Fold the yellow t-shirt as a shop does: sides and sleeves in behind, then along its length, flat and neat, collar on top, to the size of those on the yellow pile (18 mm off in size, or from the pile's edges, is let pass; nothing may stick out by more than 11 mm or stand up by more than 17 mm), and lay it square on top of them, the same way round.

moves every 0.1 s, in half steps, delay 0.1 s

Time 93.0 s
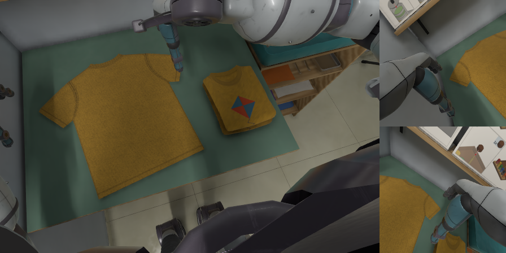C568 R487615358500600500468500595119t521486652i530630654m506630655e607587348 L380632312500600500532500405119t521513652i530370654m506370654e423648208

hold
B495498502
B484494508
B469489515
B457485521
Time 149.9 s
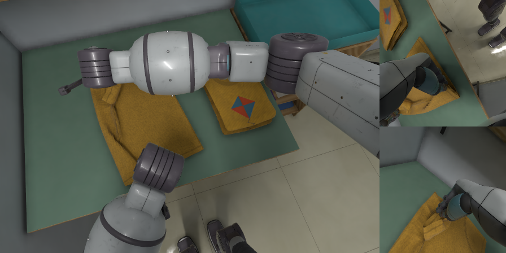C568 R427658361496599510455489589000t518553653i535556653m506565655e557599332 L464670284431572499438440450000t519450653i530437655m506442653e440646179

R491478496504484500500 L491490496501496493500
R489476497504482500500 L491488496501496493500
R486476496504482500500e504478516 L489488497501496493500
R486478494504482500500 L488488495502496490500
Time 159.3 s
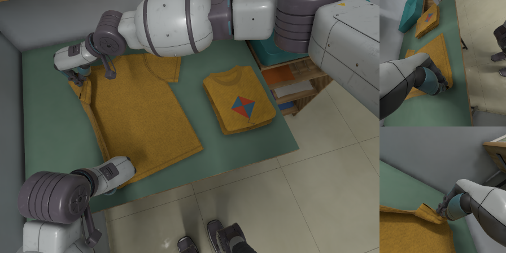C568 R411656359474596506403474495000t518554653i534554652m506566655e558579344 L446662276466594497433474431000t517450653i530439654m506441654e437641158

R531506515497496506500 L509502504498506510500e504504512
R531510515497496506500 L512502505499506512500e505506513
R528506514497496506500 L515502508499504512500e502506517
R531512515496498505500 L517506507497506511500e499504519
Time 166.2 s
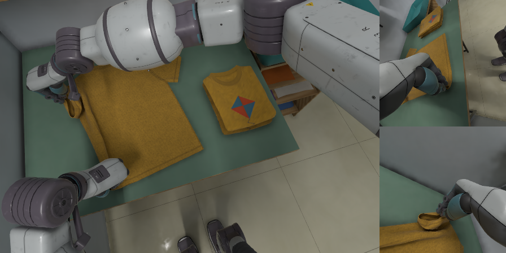C568 R397657342487599509401487499000t518554653i534555652m506566655e539575340 L443663274474597497433480429000t517449653i529439654m506440654e440641155

R513500507 L503498501
R516500509499500503500 L503498501499500503500
R519500510497500504500 L503498501
R521500509497498504500 L503498501499502503500
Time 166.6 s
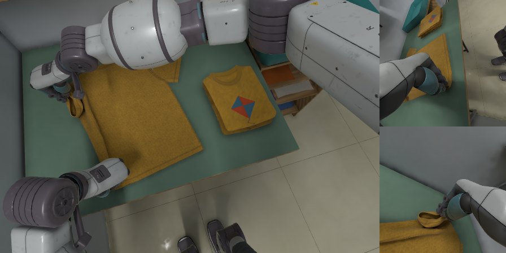C568 R400657344486599509401486499000t518554653i534555652m506566655e541576341 L443663274473596497433479429000t517449653i529439654m506440654e440641155

R521500509 L504498503499502503500
R523502513499500503500e525494509 L505498502500500504500
R524502512497498504500 L506498503
R525500514497498504500 L506500503499502503500e507504505
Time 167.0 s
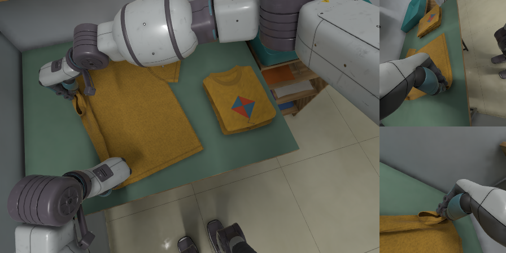C568 R405657346483598507401483497000t518554653i534555652m506566655e548575343 L444662275471596497433477429000t517449653i529439654m506440654e440642156

R525500514497498504500 L506500503499502503500e507504505
R527500513498498505500 L508500502500502504500
R530502514498498505500 L508500502
R528500514496498505500 L509500504498502505500
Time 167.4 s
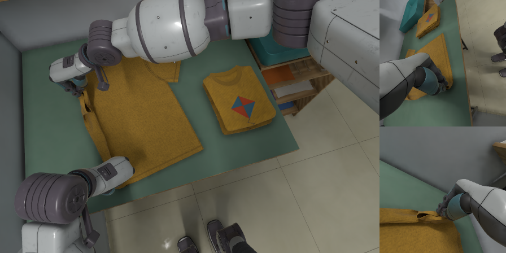C568 R410657349480598506402480496000t518554653i534555652m506566655e553575344 L446662275468595497433476430000t517449653i529439654m506440654e441642157

R529500516496498505500 L512500505499502507500
R531506515497498506500 L512502505498504510500
R531508515498496508500 L514504506498506513500
R531506515495496507500 L517504507498506513500
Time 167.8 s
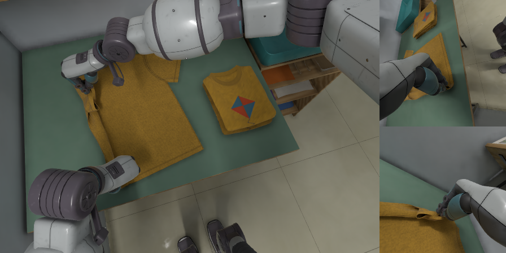C568 R416657352475597503403476495000t518554653i534555652m506566655e561575345 L448662276462593497433471432000t517449653i529439654m506440654e440642159

R531508515495496507500e533506503 L518504508498506513500
R531510515495496507500 L518506508498506513500
R531512515497496506500 L520508508497506511500
R531510515498496508500 L520508508497508511500
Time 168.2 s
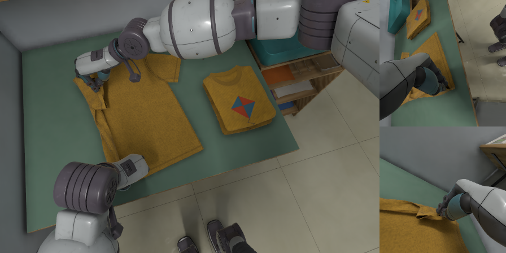C568 R424659355469595499405469493000t518554653i534555652m506566655e570579345 L452664278453588497433462436000t517449653i529439654m506440654e440644164

R530514514495498507500 L520508508498508513500
R530514514495498507500 L518508508498506513500
R528512514497496506500 L518508508498506513500
R528512514497496506500 L517508507497506511500
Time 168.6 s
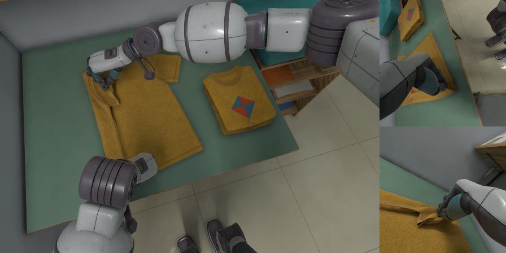C568 R429662358465594496407465492000t518554653i534555652m506566655e576586341 L455665280445584498434455440000t517449653i529439654m506439654e440644167

R524512512498496508500 L517508507496506509500
R524512512498496508500 L515510508496506509500
R524512512497496506500 L515510508497504511500
R523512513498496505500e515522485 L514510506497504511500
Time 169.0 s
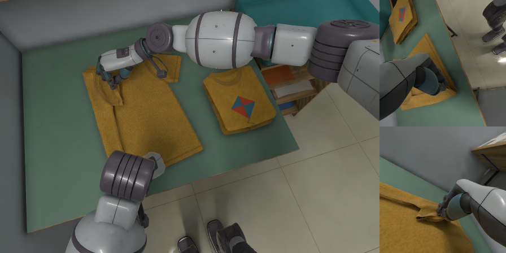C568 R436664361460591493409459489000t518554653i534554652m506566655e583597335 L459667282438578498435447445000t517449653i529439654m506439654e441646172

R522514511498498505500 L514510506498504508500
R522512511497498504500 L513510507498504508500
R521512509496498505500 L512510505498504508500
R516508509498496505500 L512508505497504506500
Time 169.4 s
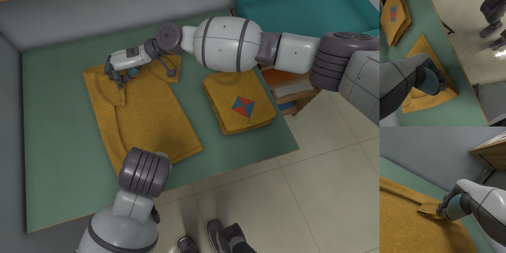C568 R440666363456589491411455489000t518554653i534554652m506566655e586601332 L461669283433574499437442448000t517449653i529439654m506439654e442646176

R515512508498496505500 L511508503497504506500
R513510507 L509506504498504505500
R512510505499498503500 L509508504500504504500
R506504503
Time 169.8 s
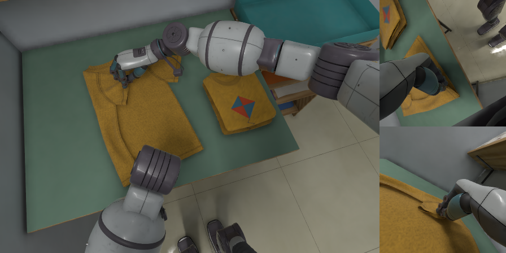C568 R443669365454588489413453487000t518554653i534554652m506566655e587605329 L463671284430571500438439450000t517448653i529439654m506439654e442647178

R503502501
hold
hold
L500500500498500501500
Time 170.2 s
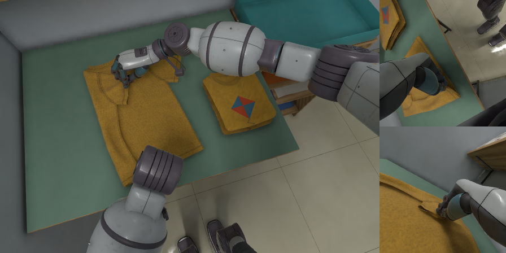C568 R443669365454588489413452487000t518554653i534554652m506566655e587605329 L463671284430571500438439450000t517448653i529439654m506439654e442647178

hold
hold
R501500502 L502502499
R502502504
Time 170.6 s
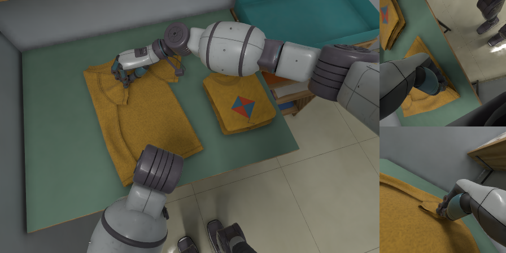C568 R444669365454588489413452487000t518554653i534554652m506566655e587605329 L464671284429571499439438451000t517448653i529439654m506439654e443647178

R500502504 L504502500
R500502504 L505502502
R501502506 L505500502
R503504505 L505500502
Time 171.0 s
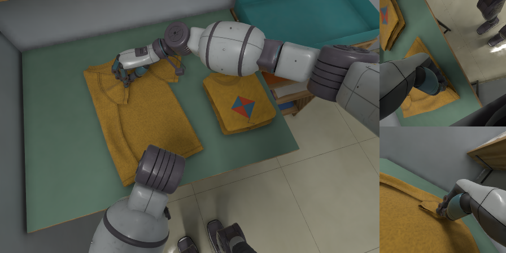C568 R444669366454588489413452487000t518554653i534554652m506566655e587606329 L464671284429571499439438451000t517448653i529439654m506439654e443647178

R503504505 L505502502
R501502506 L504502500
R501500506
R500502504 L503500501
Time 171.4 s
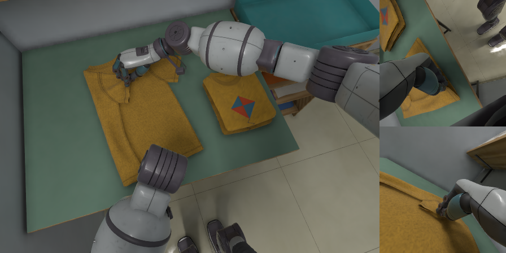C568 R444670367454588489413452487000t518554653i534554652m506566655e586606329 L465671284429571499439438451000t517448653i529439654m506439654e444647179

hold
R500500500
hold
hold
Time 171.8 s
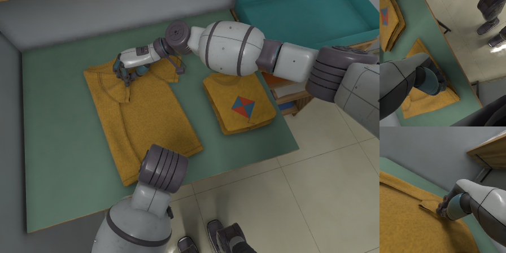C568 R444670367454588489413452487000t518554653i534554652m506566655e586606329 L466671284429571499439438451000t517448653i529439654m506439654e444648179

hold
Rt506522491i495493496m500490495 L502500499t507478491i499515493m501507496
R501498502t505507496i496502499m500499497 L503498501t506492496i500502498m500497498
R503496501t504488500i497517502m500510499 L504496503t505510500i501487500m500487500
Rt505483501i499518501 L504496503t505516501i501480500m500483500
R503498501t506479503i499523502m501512500 L503498501t506519502i500481500m500486501
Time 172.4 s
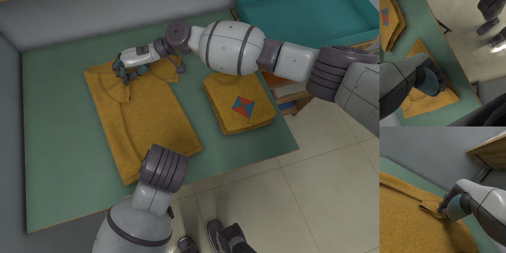C568 R444670368454588489413452487000t517551651i531564653m505573654e586606329 L466671285429571499439438451000t519452652i530433654m506431654e444648180

Rt503485501i499516500 L503496501t502511501m500491500
R501498502t500494500i499507500m500504500 L503496501t500503500i500497500m500496500
R503496501i500501500 L505496502
R511488503499502498500 L514488506501498497500
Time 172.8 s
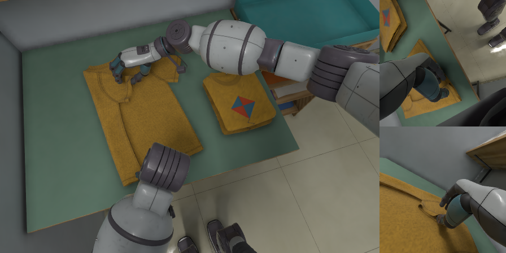C568 R445669368454588489413452487028t522534653i530582654m506582654e587605329 L467670285429571499439438451027t522466653i529418654m506419654e445648180

R522480507501504497500e529478512 L526478511501498493500e527508517
R529476507501504497500e537472514 L527472513502498490500
R533476507501506497500 L522472511501496488500
R532476508500510496500 L511474508504492486500
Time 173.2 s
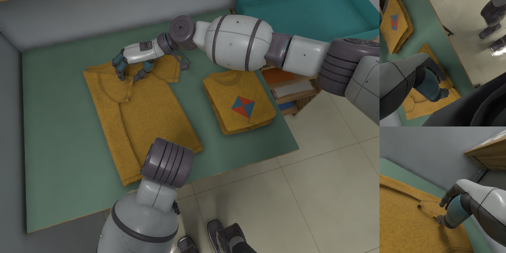C568 R449665369455589490412454489027t521534653i530582654m506581654e592602331 L471666287433574499436441450026t521466653i529418654m506419654e449649183

R532474508501512493500 L501474506507490487500
R532474505498516492500 L494476506509488486500
R535472506497518490500 L492476506509488486500
R539474504499518489500 L493474508508488485500
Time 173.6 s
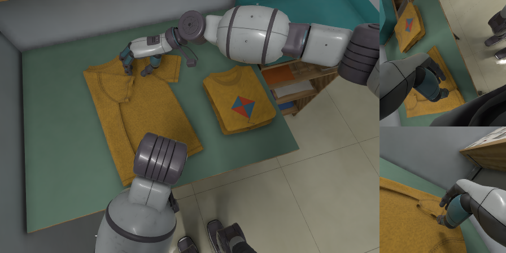C568 R457660371459591495409459499027t521534653i530581654m506581654e604590336 L473660288442581498435452442026t521466653i529418654m506419654e453650183

R539474504499518489500e537418530 L492474511509486484500
R539474502497518490500e530410531 L490476512509486484500
R538472500497520490500e528412526 L489476513510486485500
R538476495496520488500e531442511 L487478514510486485500
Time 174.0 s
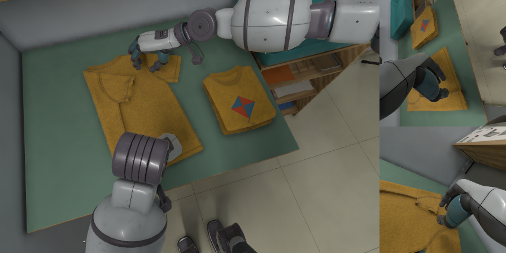C568 R465655371465594499407465511027t521534653i530581654m506581654e610576340 L472656290451587498435463433026t521466653i529418654m506419654e456651183

R537478494496518488500e536482492 L485480515508488485500e491498500
R536480495497518490500 L485482515508488485500e469494501
R534480496497518490500 L482484517509488486500e478496498
R532486492497518490500 L481490515509488486500e500500496
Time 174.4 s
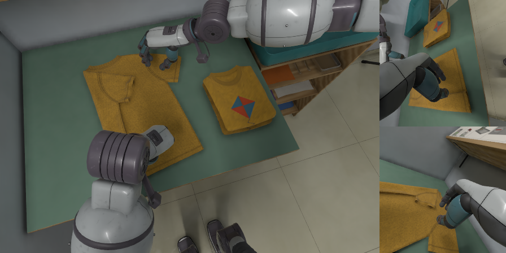C568 R474649370473596501407473527027t521534653i530581654m506581654e620570339 L469651294463593500439476424026t521466653i529418654m506419654e454650183

R530484493498518492500 L480488518509488486500
R530486493498516492500 L481492515509490486500
R526488493499514494500 L481494515508490489500
R522492490499512494500 L480496513506490490500
